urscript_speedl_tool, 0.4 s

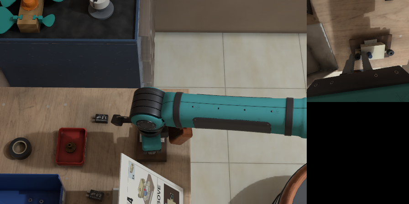R -29 1297 540, 0 100 0, -7 0 100, 22. Camera 1363, -2 89 46, 100 2 0

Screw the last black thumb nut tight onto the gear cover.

speedl(in_tool([-0.001, -0.001, 0.001, 0.01, 0.00, -1.51]), a=5)
rq_move(205)
